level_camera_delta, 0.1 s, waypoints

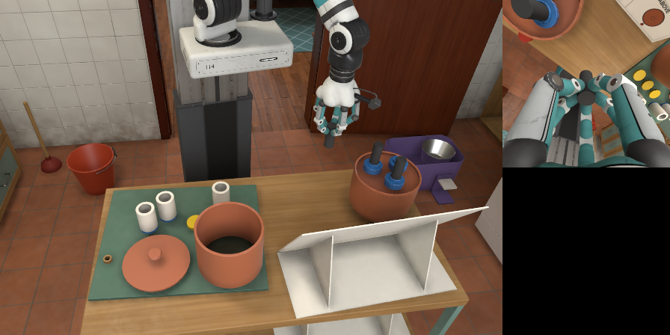R 221 649 874, -1 100 0, -100 -1 9, 18, tips 0 -17 145, 17 -6 145, 10 14 146, -10 14 145, -16 -5 145. Base. Camera 922, 1 67 74, 100 -1 0

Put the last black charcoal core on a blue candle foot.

R577477500500480500507t500529478i460513463m475464461r525466462l539512465 B500499500
